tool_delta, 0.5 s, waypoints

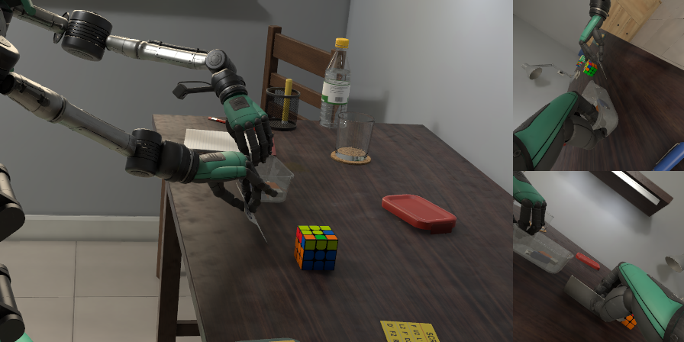R 34 535 1349, 51 83 24, 78 -56 28, 0, tips 15 36 124, 21 49 125, 4 48 125, -12 45 121, -28 89 109. L 38 547 1595, 34 93 -12, -23 21 95, 0, tips 15 -36 124, 21 -51 125, 5 -50 123, -12 -51 121, -28 -50 110. Camera 1343, 3 33 94, 100 -9 0

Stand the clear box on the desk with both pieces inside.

R500500500t500510497i499492497m500496498r500499499l500501499 L501501505500500500500t501487495i500504499m499503498r500504498l499500500
